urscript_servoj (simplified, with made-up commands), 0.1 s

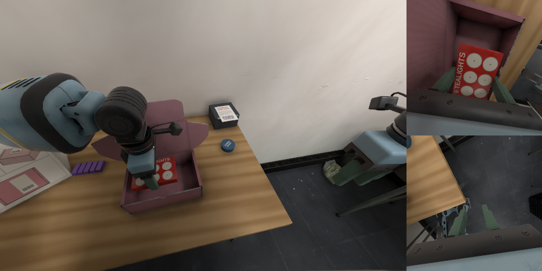R joints 147 75 -93 135 109 -100 61, 349 -314 186, 0 1 -100, 1 -100 -1, 35. L joints 131 39 -95 122 96 -87 6, 418 137 103, 0 0 -100, -97 -23 0, 78. Torso joints 334. Base. Head -1 46. Camera 219 -1 456, 70 -1 -72, -1 -100 0
right: servoj([2.5590, 1.3132, -1.6258, 2.3604, 1.9086, -1.7387, 1.0648])
right: rq_move(173)
left: servoj([2.2782, 0.6792, -1.6547, 2.1357, 1.6760, -1.5224, 0.1102])
left: rq_move(75)
set_torso([0.334])
set_base([0.000, 0.000, 0.0000])
set_head([-0.0120, 0.7987])

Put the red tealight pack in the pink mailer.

right: servoj([2.5579, 1.3130, -1.6262, 2.3615, 1.9081, -1.7371, 1.0655])
left: servoj([2.2102, 0.6357, -1.7042, 2.1133, 1.5799, -1.4648, 0.1356])
left: rq_move(80)
set_base([0.000, 0.000, 0.0001])
set_head([-0.0134, 0.7983])
